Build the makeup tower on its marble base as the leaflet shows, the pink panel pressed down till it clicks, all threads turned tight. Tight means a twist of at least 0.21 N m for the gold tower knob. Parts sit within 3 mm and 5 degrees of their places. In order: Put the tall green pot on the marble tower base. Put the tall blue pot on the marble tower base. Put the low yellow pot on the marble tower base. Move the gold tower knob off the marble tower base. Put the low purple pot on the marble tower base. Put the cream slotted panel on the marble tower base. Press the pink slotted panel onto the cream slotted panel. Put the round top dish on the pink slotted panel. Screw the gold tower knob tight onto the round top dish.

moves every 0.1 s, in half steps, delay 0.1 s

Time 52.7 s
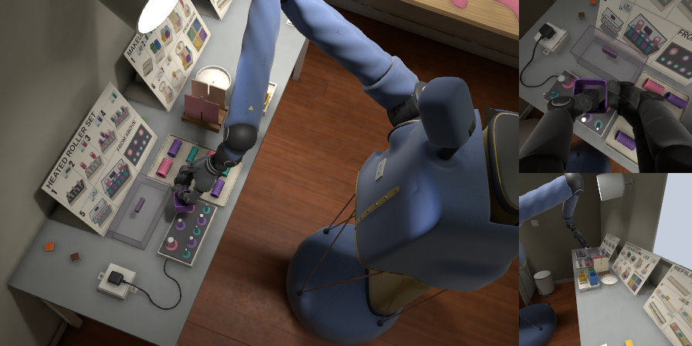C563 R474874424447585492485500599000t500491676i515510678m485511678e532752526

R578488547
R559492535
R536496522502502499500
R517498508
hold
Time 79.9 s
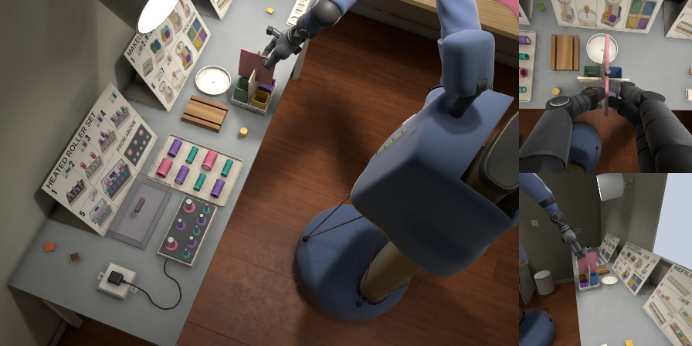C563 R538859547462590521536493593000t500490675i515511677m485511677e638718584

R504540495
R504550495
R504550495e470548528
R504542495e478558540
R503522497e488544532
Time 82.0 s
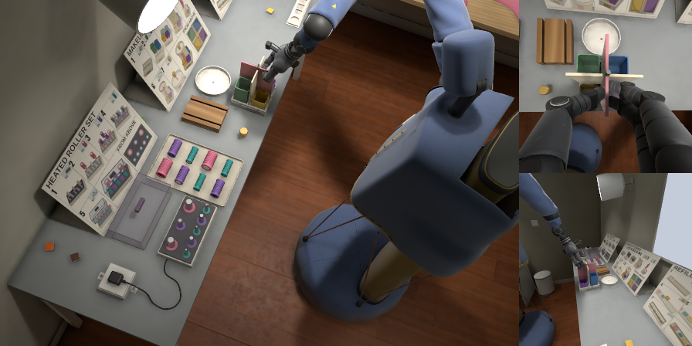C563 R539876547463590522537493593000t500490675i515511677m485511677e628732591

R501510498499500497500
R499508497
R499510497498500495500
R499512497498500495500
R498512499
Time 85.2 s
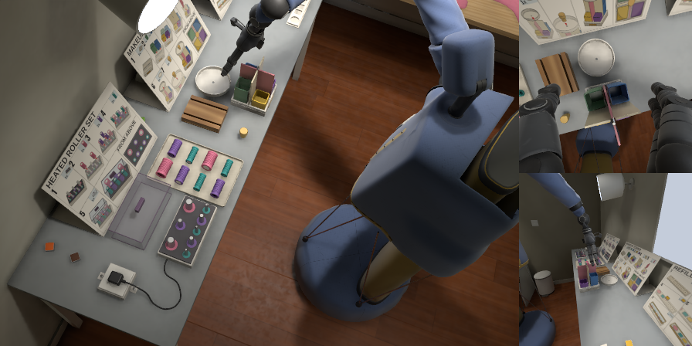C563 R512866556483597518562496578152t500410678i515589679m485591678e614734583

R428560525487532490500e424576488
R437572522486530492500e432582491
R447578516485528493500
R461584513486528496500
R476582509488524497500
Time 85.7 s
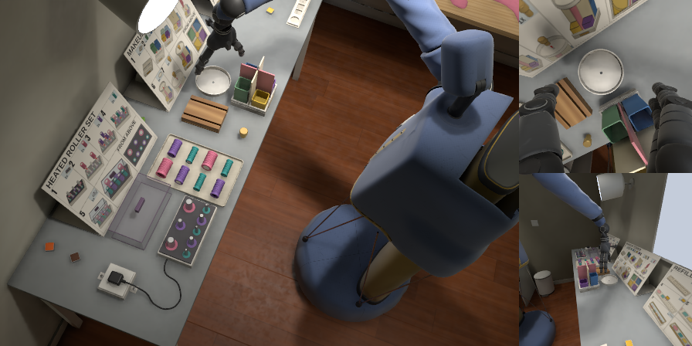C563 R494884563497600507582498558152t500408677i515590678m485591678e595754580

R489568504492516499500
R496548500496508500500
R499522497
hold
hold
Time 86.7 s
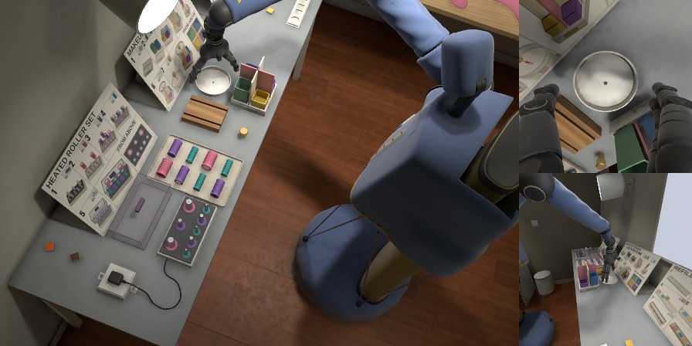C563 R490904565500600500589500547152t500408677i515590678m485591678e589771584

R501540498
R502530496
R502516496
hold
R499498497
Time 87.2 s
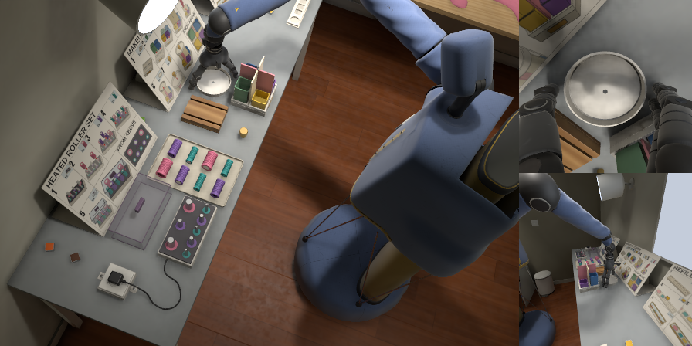C563 R490914565500600500589500546152t500408677i515590678m485591678e587778585

hold
Rt500504500i500496500m500496500
Rt500512500i500488500m500488500
Rt500512500m500488500
Rt500510499i500490499m500489499
Rt500507499i500491499m500491499
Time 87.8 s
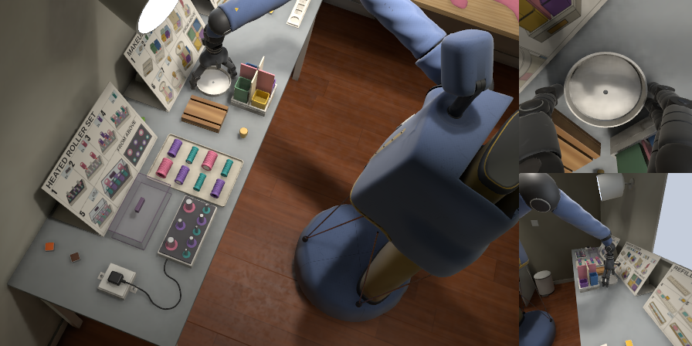C563 R490914565500600500589500546138t500419677i515580679m485580678e587778585

Rt500499501i500499500m500498501
Rt500508504i500495502m500492503
Rt500519506i500488504m500486504
R502492496t500522504i500485503m500483503
R502476496t500523503i500482502m500480502
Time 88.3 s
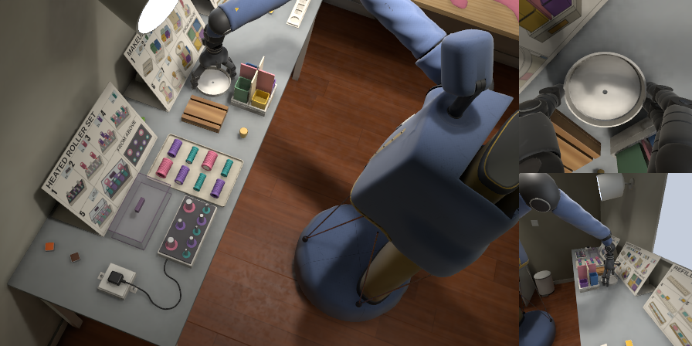C563 R490914565499600500589501546132t500421678i515575679m485576679e587778585

R501452498t500523502
R501422498e508454488
R503402497
R505390494501502498500
R508390493
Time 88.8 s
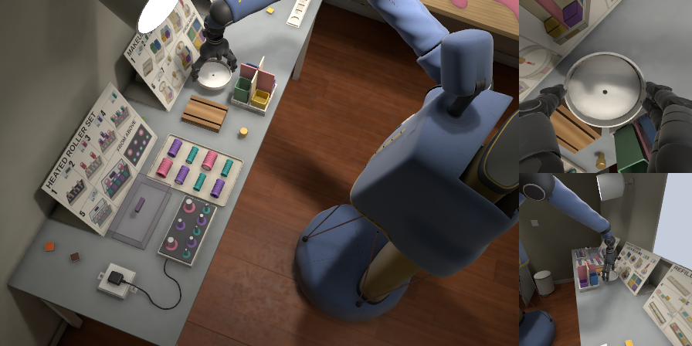C563 R490899565499600500588501547131t500421678i515574679m485575679e591768584

R509390491
R510390487
R515390485501502498500
R520392480
R527396473e529440484
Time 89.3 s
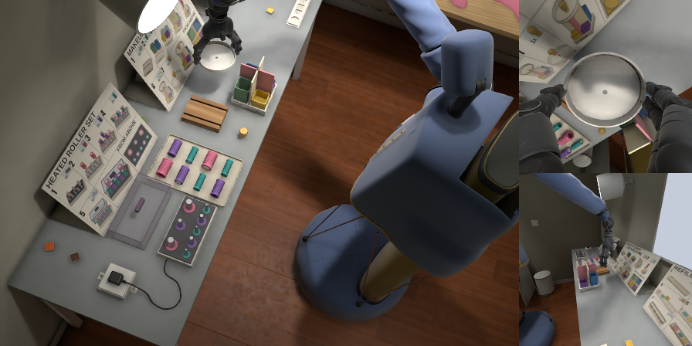C563 R493870562500600500589500545131t500421678i515574679m485575679e598750581

R534400467e533442486
R547410460500502500500e539444491
R558426449
R570454442499502497500
R579484437
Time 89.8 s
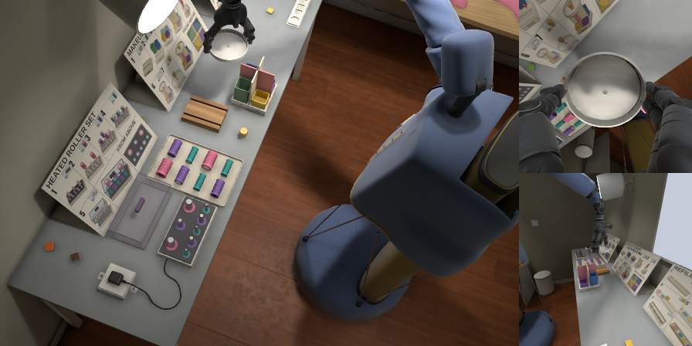C563 R504846553499600501590501544131t500421678i515574679m485575679e610734579

R580518439
R577544445
R569564459498502499500e512528536
R558570473
R538558493
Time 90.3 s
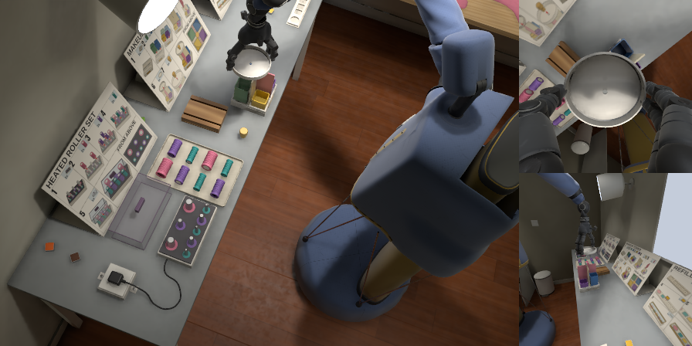C563 R524852539499600501590500543131t500421678i515574679m485575679e618734587

R520542509
R507520508
hold
hold
hold
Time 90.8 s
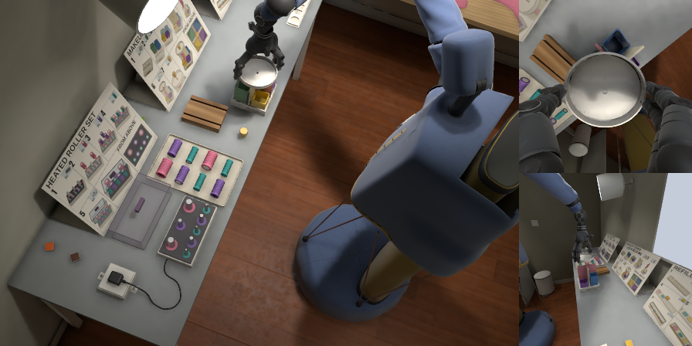C563 R530862540499600500590500543131t500421678i515574679m485575679e619739592

R501498498
R501500507
R504500521
R505500533
R505502537
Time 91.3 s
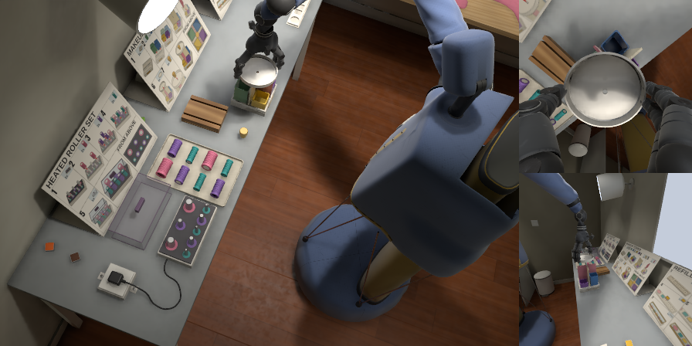C563 R530863542500600500590500543131t500421678i515574679m485575679e620740593

R504504535
R503506528502500501500
R503508517
R502508505
R501506498
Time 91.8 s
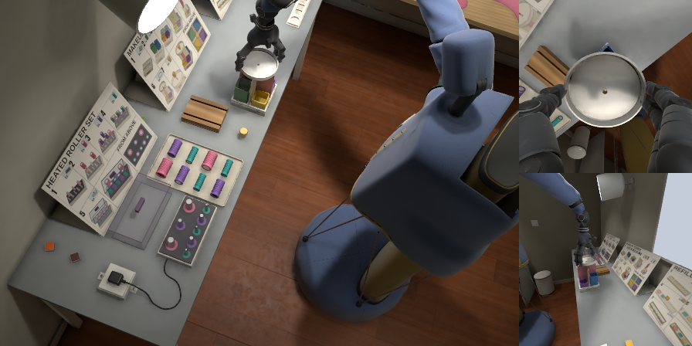C563 R531865551499600500590501543131t500421678i515574679m485575679e624742597

R500506496
R502510496
R501512498e498508504
R501512498499500502500e498508504
R499512497
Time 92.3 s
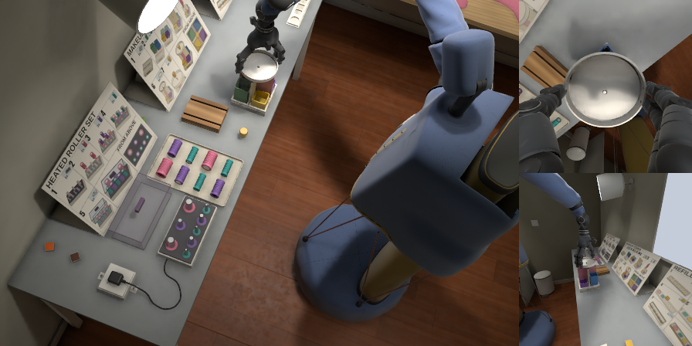C563 R531868551499600500590500543131t500421678i515574679m485575679e623743597

R501508498
hold
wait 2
R500498496t500512502i500492501m500490501
Rt500499500i500500501m500500501
R499496497t500498500i500501500m500501500
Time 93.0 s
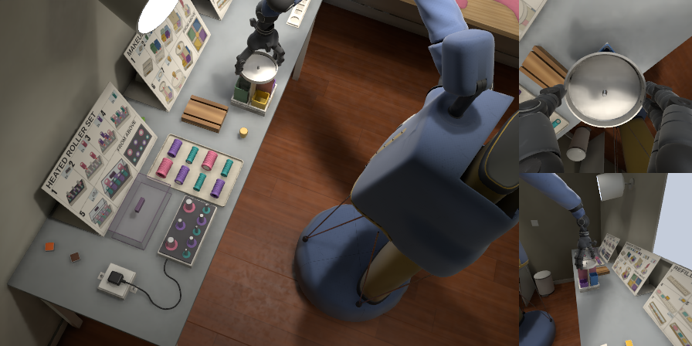C563 R531870551499600500590501543132t500421678i515574679m485575679e622744598

R501494498t500497500i500502500m500502500
R502494496t500497500i500503500m500503500
R502490496t500497501i500508500m500508500
R501480498t500494500i500510500m500509500
R499470497t500495499i500507499
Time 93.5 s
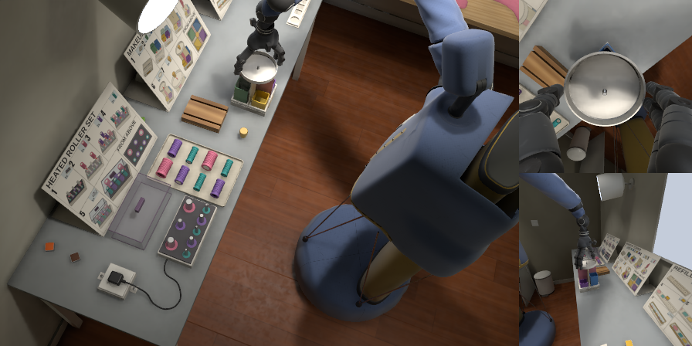C563 R531869551499600500590501543142t500416677i515580679m485581679e623744598

R499458497m500503500
R500454496i500501500
R502468496i500501500
Ri500501500
hold
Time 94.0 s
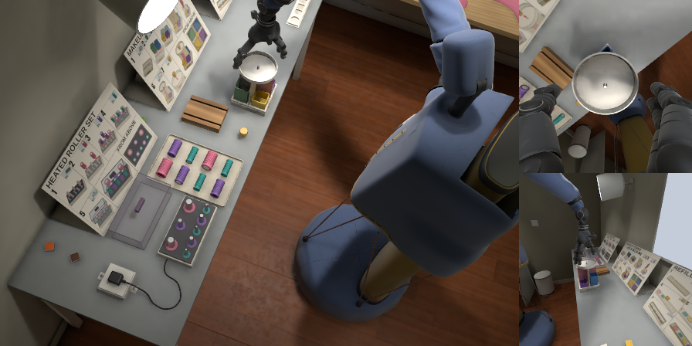C563 R531860551498600500590502543152t500411676i515588678m485588678e626739596

hold
R499466493501496498500t500509500i500492500m500492500
R498434486500490500500t500513500i500489500m500489500e510464478
R495410467500480500500t500511500i500489499m500490499e509450465
R491406448500470500500t500508500i500490499m500490499e501448454
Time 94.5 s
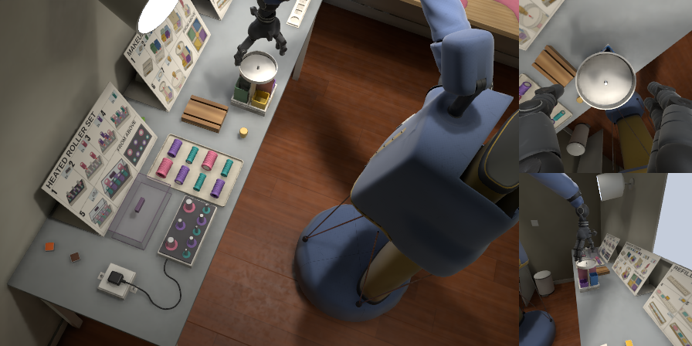C563 R531854550499600500589501546139t500419677i515580679m485580679e627735594

R484418427501464498500t500505500i500489500m500489500e485452445
R480440412501462498500t500505500i500488500m500488500e472460441
R479476401501464498500t500506500i500488500m500488500e459478444
R480508399500464500500t500507500i500488500m500488500e449496453
R480544408498462499500t500508500i500488500m500488500e441516465
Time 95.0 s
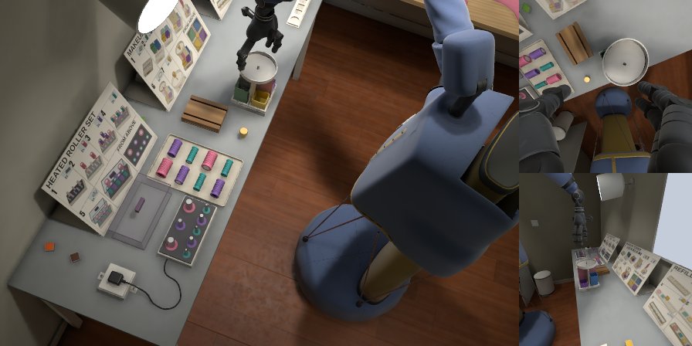C563 R527836530499600501570500571111t500430677i515563678m485563678e622723579

R483568420498462499500t500508500i500488500m500488500
R489590436500462500500t500509500i500488500m500488500
R492598450499462502500t500509500i500488500m500488500
R493604462497462501500t500509500i500488500m500488500
R496606470499462502500t500509500i500495500m500495500e447550492
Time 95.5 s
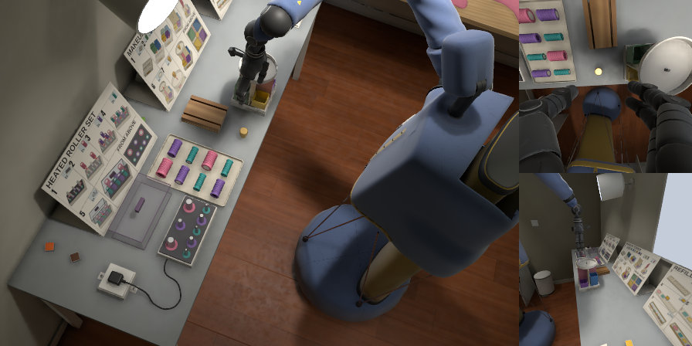C563 R522856511500600501541499591080t500442677i515544678m485545678e606730571

R497610477499462502500t500511500i500496500m500495500e449550491
R499608482499464502500t500512500
R500604489500468500500t500502500i500499500m500499500
R501598494499474502500t500505499i500494499m500494499
R500576496499484502500t500504500i500499500m500499500
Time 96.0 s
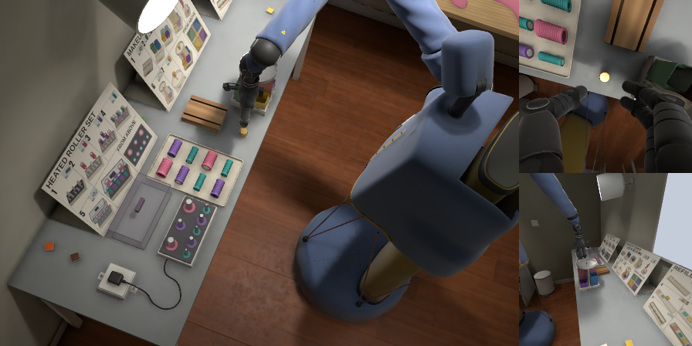C563 R521885506501600500508500600058t500457677i515538678m485537678e592743568

R502550496499492502500t500505499i500497499m500497499
R501522498t500510498i500494499m500494499
Rt500502500i500502500m500502500
hold
hold
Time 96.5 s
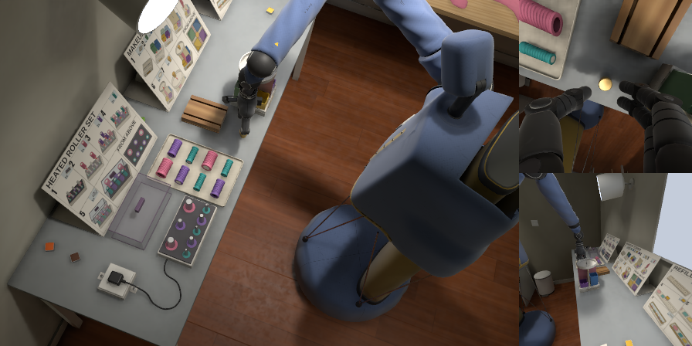C563 R521897505500600500499500600044t500465675i515532677m485532677e588751568

R499518497
R500536496
R502546496
R500546496e480530495
R500540496
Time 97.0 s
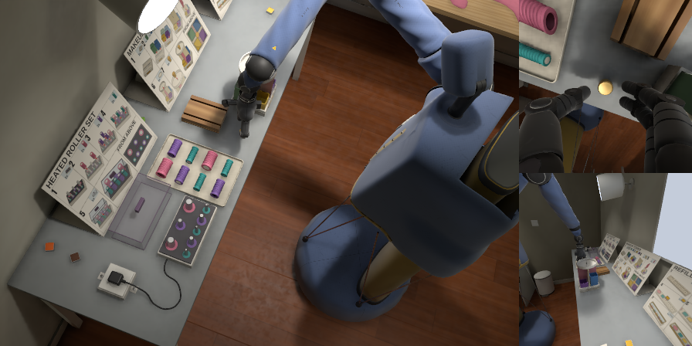C563 R521904505500600500500500600051t500463676i515536678m485536678e585756569

R502530496502500501500
R501516498
hold
R501498498
R501498498
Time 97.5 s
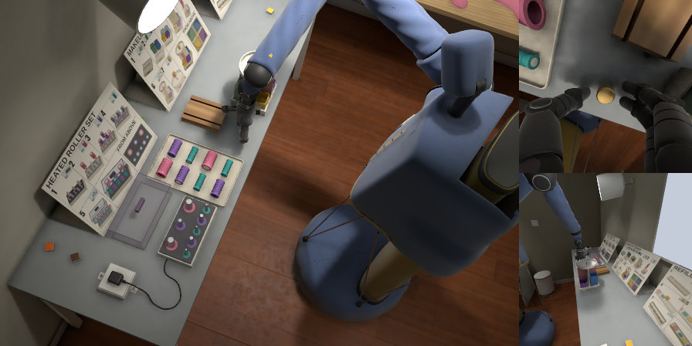C563 R521911505500600500500500600051t500463676i515536678m485536678e582760568

Rt500504500i500497500m500497500
Rt500505500i500496500m500496500
Rm500496500
Rt500505500i500496500m500496500
Rt500505500i500496500m500496500
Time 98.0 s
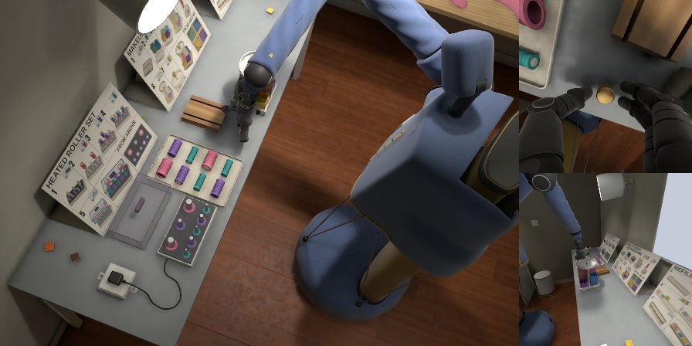C563 R521911505500600500500500600044t500467676i515533678m485533678e582760568

Rt500505500m500496500
Rt500504500i500496500m500496500
Rt500504500m500496500
Rt500504500i500496500m500496500
Rt500504500i500496500m500496500
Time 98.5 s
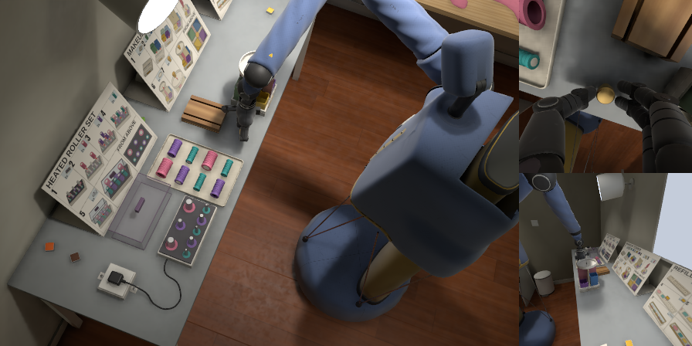C563 R521911505500600500500500600031t500474676i515528677m485527678e582760568

Rt500504500m500496500
Rt500499500i500496500m500496500
Rt500499500m500501500
Ri500496501
Ri500496501
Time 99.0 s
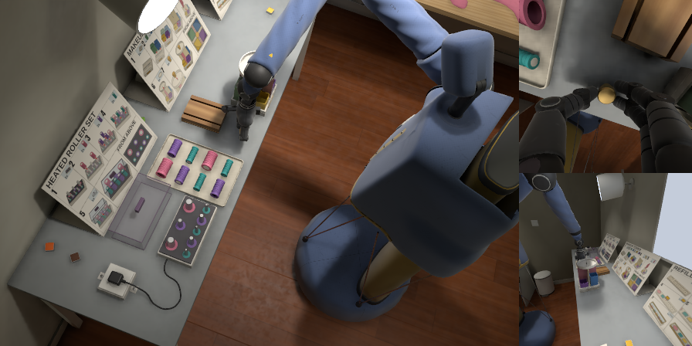C563 R521911505500600500500500600025t500475677i515523677m485524678e582760568

Ri500496500
Ri500498500
Rt500506498i500496498m500496499
Rt500511496i500493497m500493498
Rt500510497m500493498
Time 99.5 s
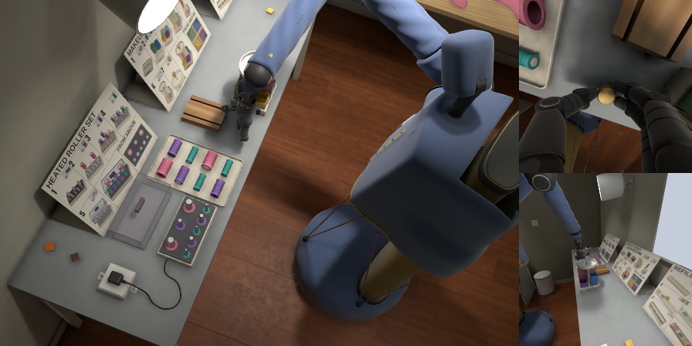C563 R521911505500600500500500600024t500476676i515519678m485525678e582760568

R501494498t500510497i500492498m500491498
R501476498t500511496i500491497m500490497
R501452498500498500500t500512495i500490496m500489496
R502422501500490500500t500513495i500489496m500488496
R502402505500482500500i500490497
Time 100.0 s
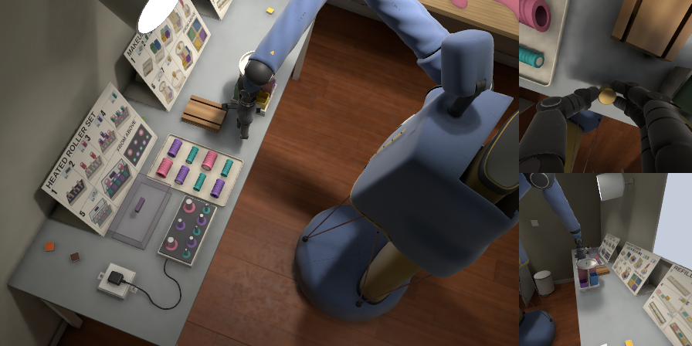C563 R521906505500600500499500600020t500478676i515518677m485524677e584756568

R502390510501478498500t500514495i500489497
R503390517501476498500t500516494i500488496m500486496e549424493
R505392524501474498500t500518493i500486495m500484495e556424497
R508394532500474500500t500519492i500486494e560430503
R511398544500474500500
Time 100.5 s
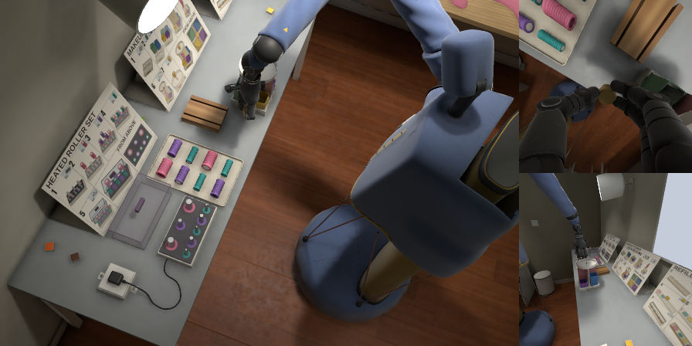C563 R522879509499600500479499598019t500479676i515517678m485523678e597736567

R512404556501474498500
R515416568501474498500
R517430580501474498500
R520450592501474498500
R522472598501476498500e554482526
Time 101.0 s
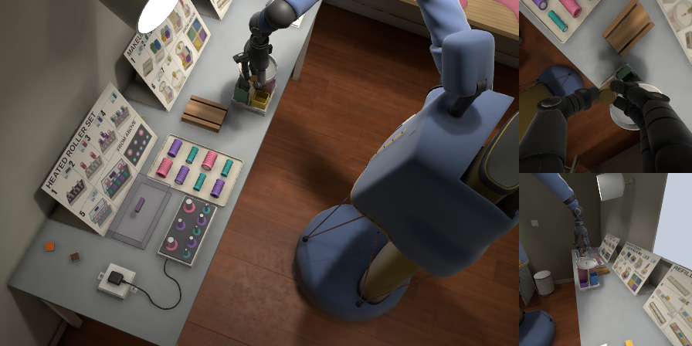C563 R526855526499600500456499590019t500479676i515517677m485523677e617721572

R521500595501480498500e540496529
R519524581501482498500e524510530
R512536551
R507536523502496501500
R503522503
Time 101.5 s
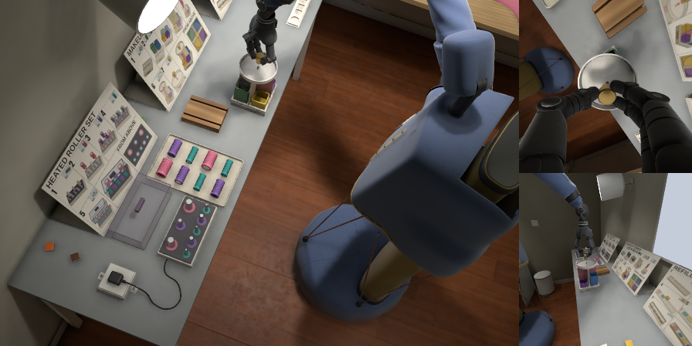C563 R531857549500600499441501581019t500479676i515517677m485523677e626721580

hold
hold
hold
hold
hold
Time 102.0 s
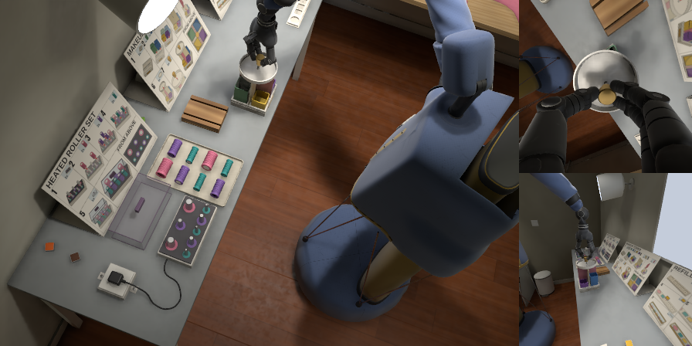C563 R531860550500600500440500580019t500479676i515517677m485523677e626722581

R498506495i500487495m500483494
R495512491
R497514492
R500510496
R502508496
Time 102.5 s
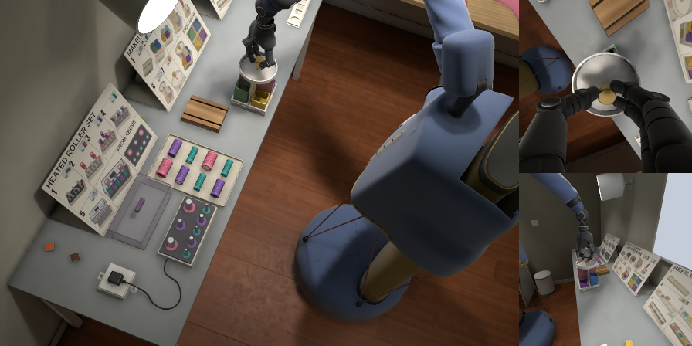C563 R531863549500600500440500580019t500479676i515517677m485523677e624723581

R502508496
R502510496
R499508497500506500500
R499504497500540500500
R498500499500578500500
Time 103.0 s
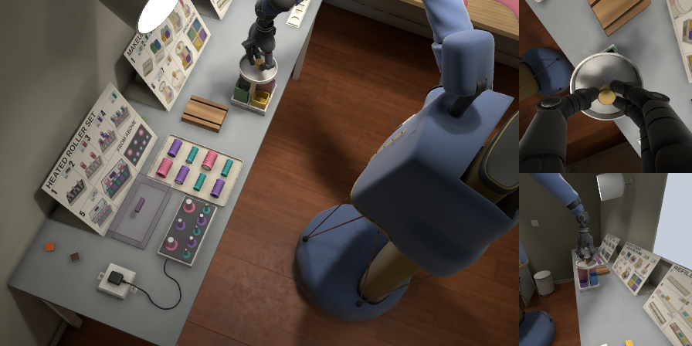C563 R531865549500600500444500583018t500479676i515516677m485523677e623725582

R498500499500598500500e494532528
R500500500500602500500
R501500498500602500500
R501500498500600500500e497536527
R501500498500600500500
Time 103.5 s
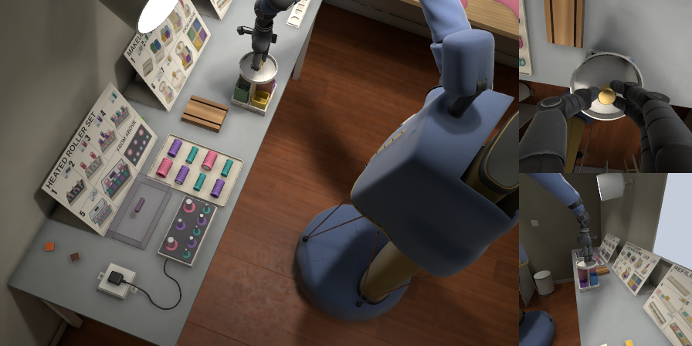C563 R530865549500600500530500595018t500479676i515516677m485523677e623732589

R502500496500602500500
R503500497500602500500e496534524
R502500496500600500500
R502500495500600500500e497530521
R502500495500600500500
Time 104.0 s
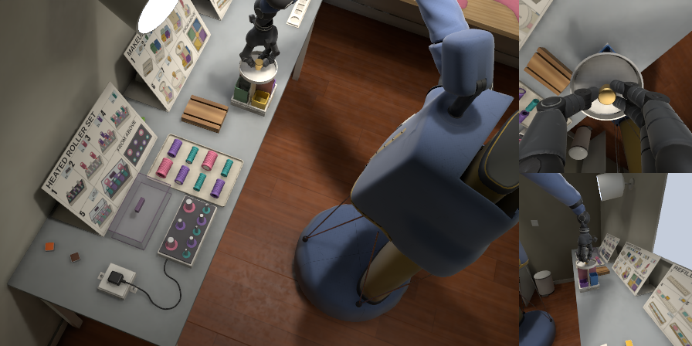C563 R530865550500600500595500533018t500479676i515516677m485523677e622740595

R502500495500600500500
R502500495500602500500e497532521
R503500493500602500500
R501500492500600500500
R501500494502598501500e496528514
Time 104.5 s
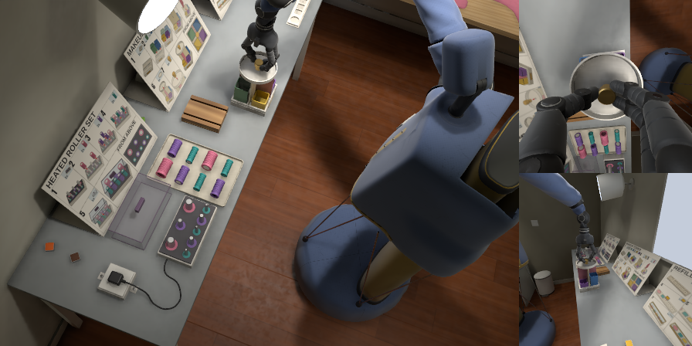C563 R531865551500600500582500443018t500478676i515516677m485523677e623747600

R501500494502596501500
R500500491500596500500
R499498493500596500500e494526513
R499500493500596500500
R497498492500596500500
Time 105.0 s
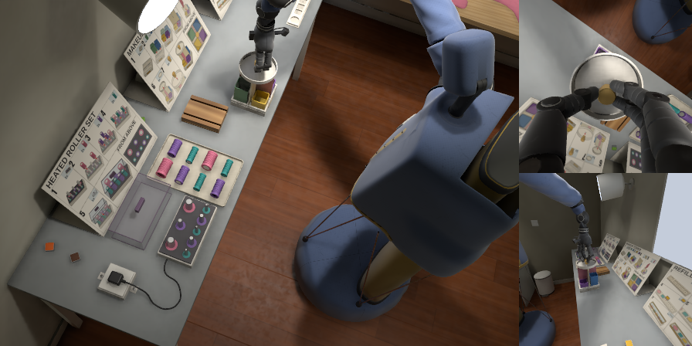C563 R532865550500600500507500400018t500478676i515516677m485523677e622754603

R497498492500596500500e494524508
R497498492502596501500
R497498492502596501500
R496498494500592500500e497510503
R496498494500590500500i500489496e500484491
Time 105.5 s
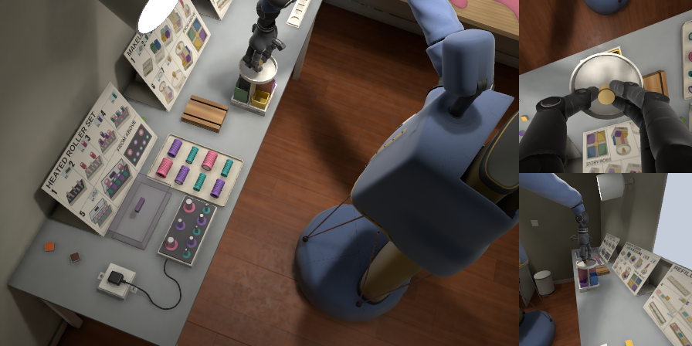C563 R532865549500600500427500431018t500478676i515516677m485522677e621759606

R496498494500592500500e499490493
R495498496500594500500
R495498496500596500500
R495498496500596500500e494522508
R497498497502582501500
